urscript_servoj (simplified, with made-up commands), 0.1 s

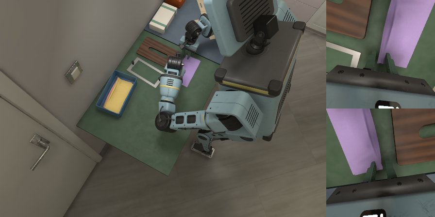R joints 54 39 -51 116 -123 93 -33, 398 -156 18, 0 21 -98, 100 2 0, 26. L joints 65 18 -67 106 -129 93 -14, 393 2 20, 1 -21 -98, -100 -4 -1, 26. Torso joints 453. Base. Camera 159 680 1302, 14 -33 -93, -88 -47 3
right: servoj([0.9425, 0.6722, -0.8861, 2.0189, -2.1435, 1.6293, -0.5835])
right: rq_move(194)
left: servoj([1.1310, 0.3125, -1.1652, 1.8535, -2.2490, 1.6279, -0.2465])
left: rq_move(195)
set_torso([0.453])
set_base([0.000, 0.000, 0.0000])

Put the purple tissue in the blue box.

right: servoj([0.9389, 0.6718, -0.8888, 2.0182, -2.1477, 1.6252, -0.5835])
right: rq_move(224)
left: servoj([1.1272, 0.3165, -1.1638, 1.8492, -2.2436, 1.6161, -0.2616])
left: rq_move(225)
